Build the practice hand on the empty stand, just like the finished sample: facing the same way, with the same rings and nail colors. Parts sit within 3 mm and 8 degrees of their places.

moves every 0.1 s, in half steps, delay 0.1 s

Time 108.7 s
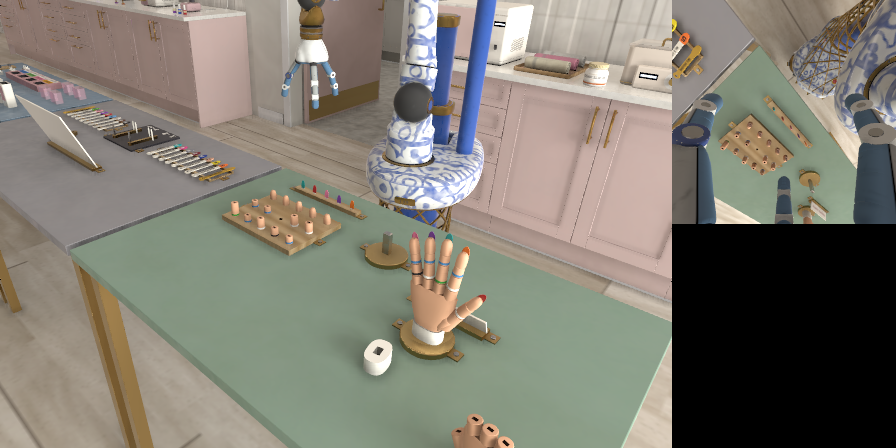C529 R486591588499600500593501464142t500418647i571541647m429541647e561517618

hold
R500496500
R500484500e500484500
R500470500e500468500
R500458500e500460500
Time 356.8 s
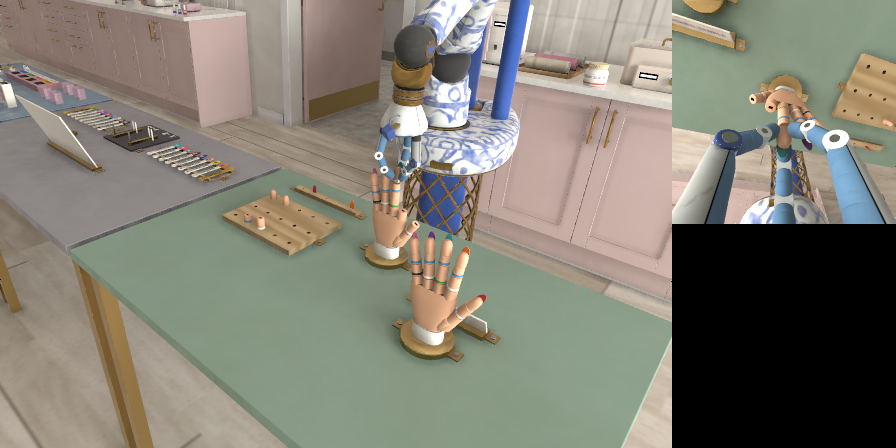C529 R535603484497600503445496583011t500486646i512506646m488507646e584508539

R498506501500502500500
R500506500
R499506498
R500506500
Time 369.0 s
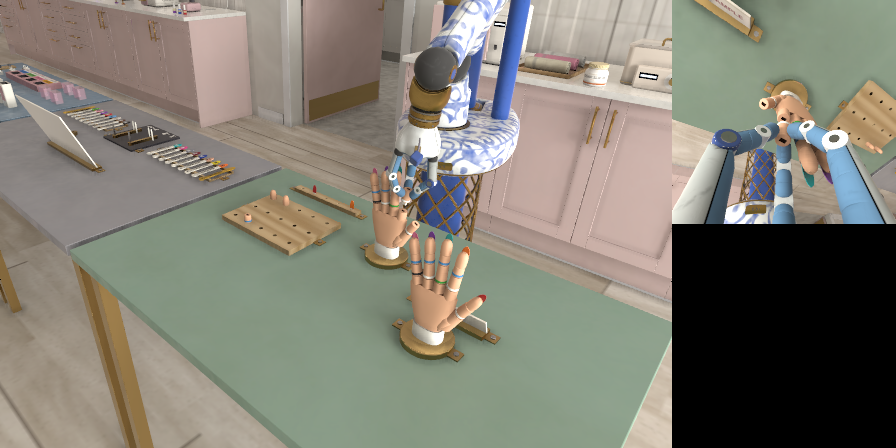C529 R540611479491599509424487564012t500485646i511506646m487508646e587513534

R498508501501494497500
R498508501
R498508501
R499508503
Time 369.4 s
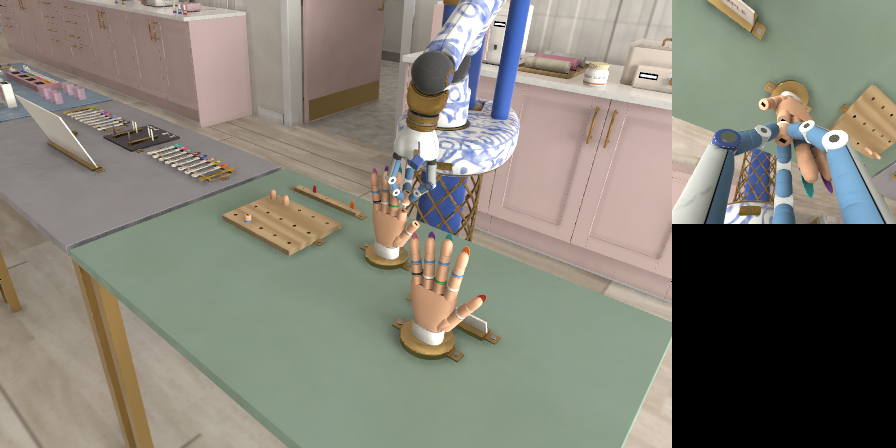C529 R540613480492599509422488562012t500485646i511506646m487508646e586514533

R498508501
R500506500
R500506500
R501506502
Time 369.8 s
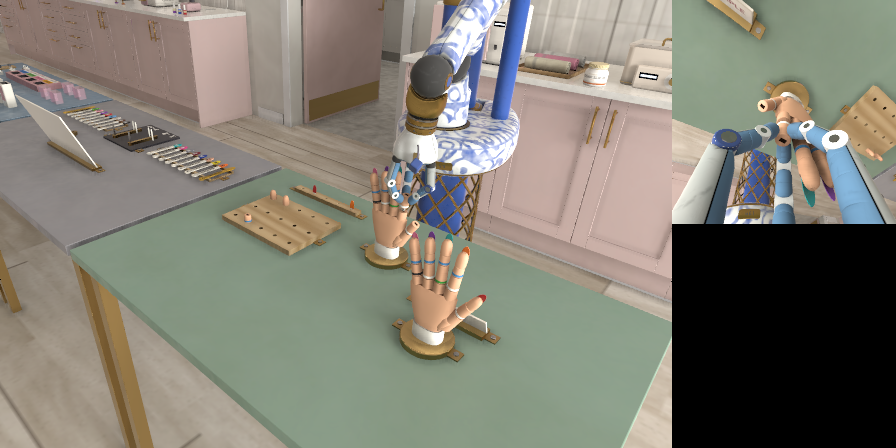C529 R540614480492599509422488562012t500485646i511506646m487508646e586514533

R498506501
R498506501
R498506501
R498506501
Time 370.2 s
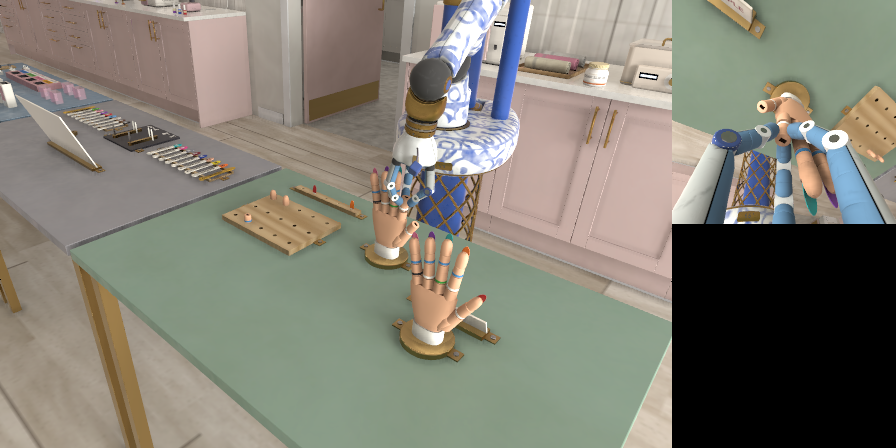C529 R539615480492599509422488562012t500485646i511506646m487508646e585515532

R498506501
R498504501
hold
R500500500
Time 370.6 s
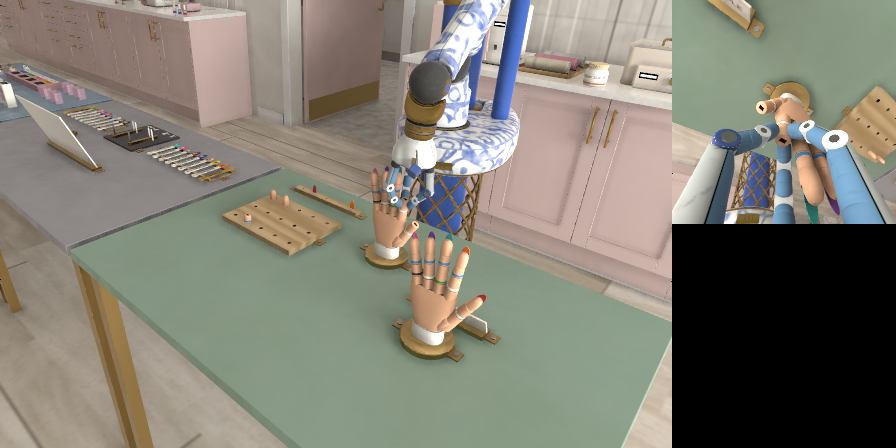C529 R539616480492599509422488562012t500485646i511506646m487508646e585515532

Rt499515492i484491491m519487488
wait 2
Rt499510495i489494494m513492492
Rt500502499i497499499m503498499
Rt500499500i501500500m499500500
Rt500499500i501501500m499501500
Rt500498500i502501500m499501500
Rt500498500m498501500
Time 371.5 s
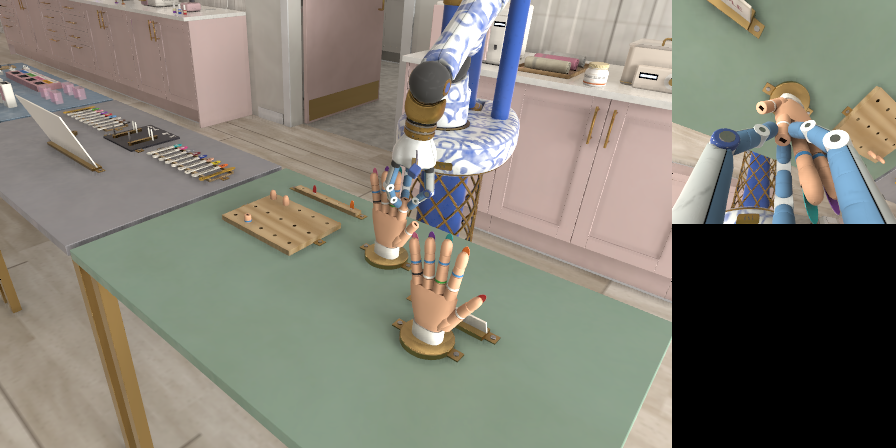C529 R539616480492599509422488562018t500482646i514508647m484509646e585515532

Ri502501499
hold
Rt500499500i503502500
Rt500499500
R500498500t500499500m499501500
R500490500t500499500
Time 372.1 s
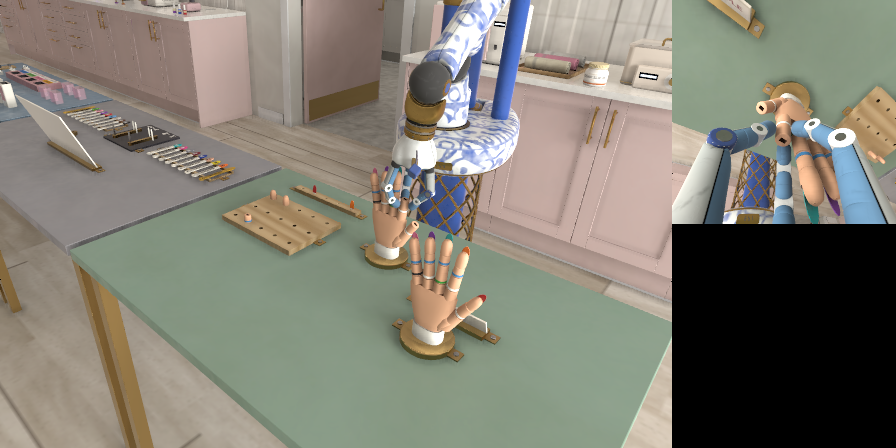C529 R539616480492599509422488562023t500481646i517510646m483510646e585515532

R501476497i501501500
R504458495
R506440494
R506420491
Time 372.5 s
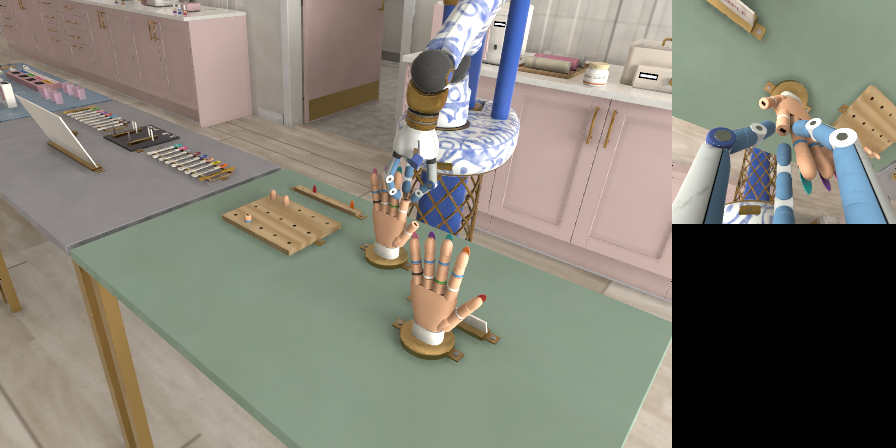C529 R540607479492599508422488562024t500480646i517510646m482510646e586512535

R505412492
R500418496
R488430500t500499500i501500500
R472452508499500498500
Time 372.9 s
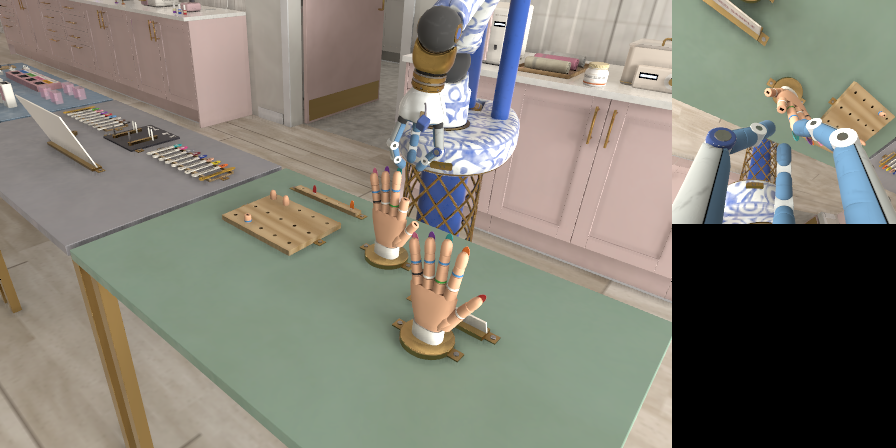C529 R539588479492599508422488562025t500480646i518510646m482510646e585507540

R455474519
R436498529499502498500
R421516536499502498500
R413528539498502497500
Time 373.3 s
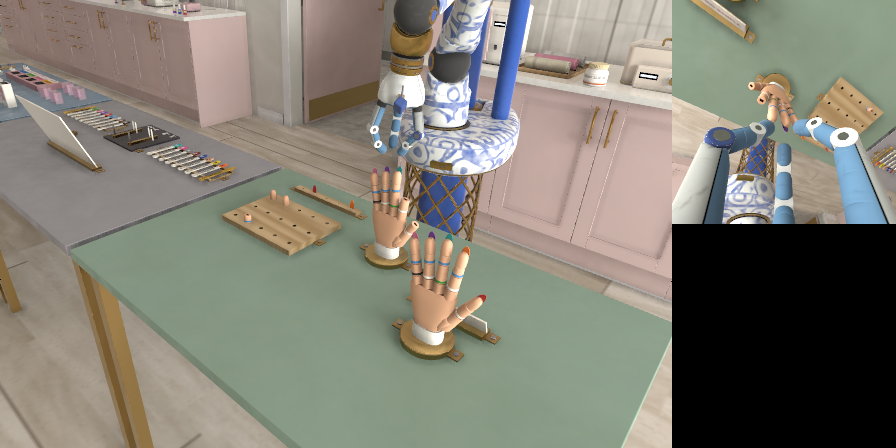C529 R524589485493600507423490563025t500479646i518510646m482510646e579506541

R411534542496502498500
R411534542497502499500
R411534542497502499500
R411536542497502499500
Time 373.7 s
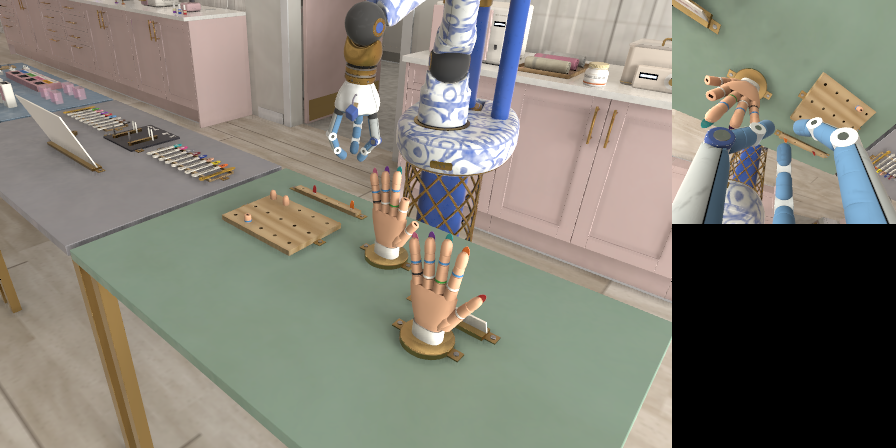C529 R504597494495600505423493564025t500479646i518510646m482510646e568508540

R413536541497502499500e449522490
R413534541497502499500e446526489
R413534541497502499500
R411536542496502498500
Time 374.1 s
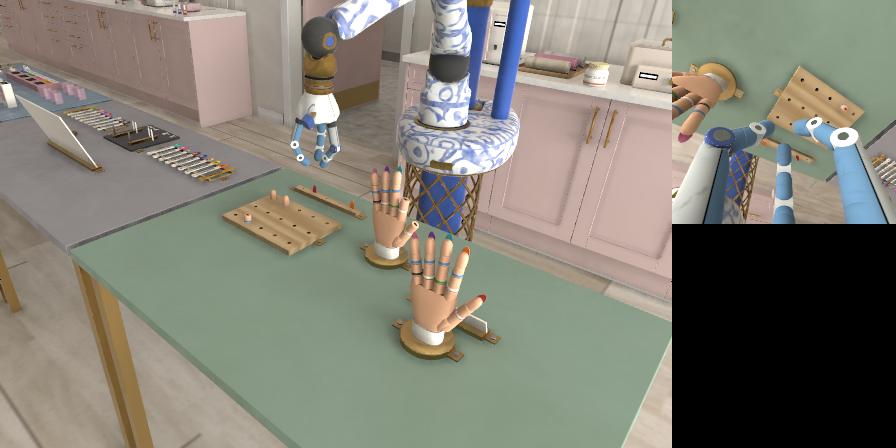C529 R485605503497600503424495565025t500479646i518510646m482510646e555514538

R411536542
R413536541497502499500
R414536540497502499500
R413538541496502500500
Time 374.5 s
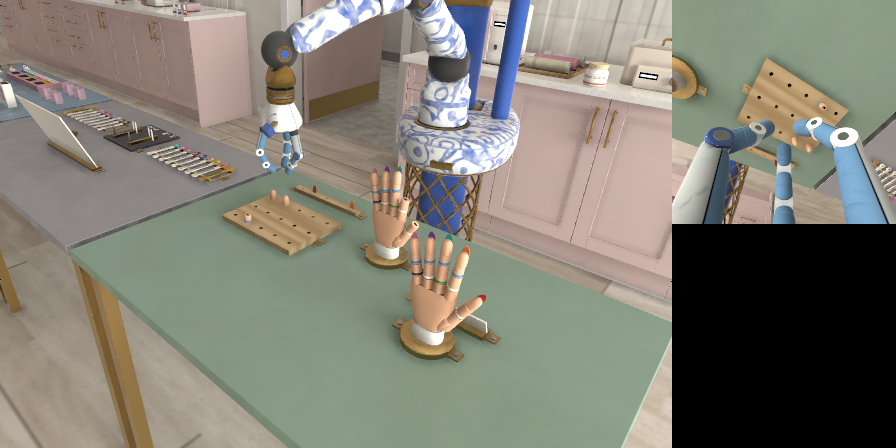C529 R468612511498600502425497566025t500479646i518510646m482510646e539523539

R416542539496500500500
R424552537497500499500
R438562530497502499500
R458570520
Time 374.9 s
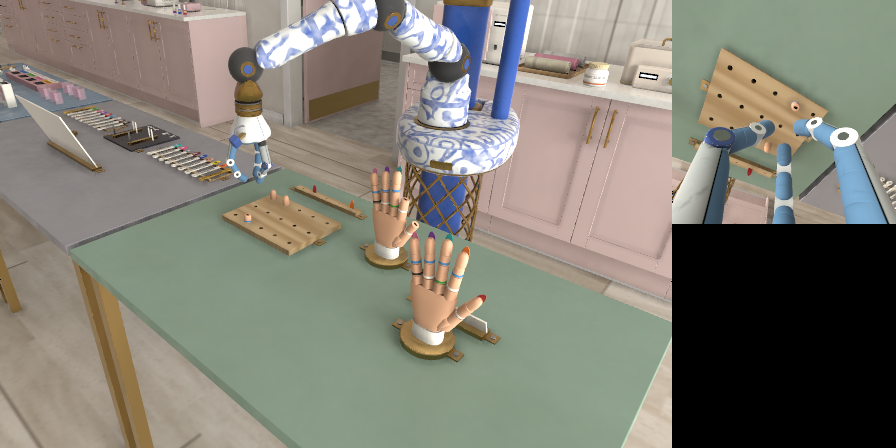C529 R451623518499600500426500567026t500479646i518510646m482510646e524535543

R478570509
R492568503
R498558501
R502540499
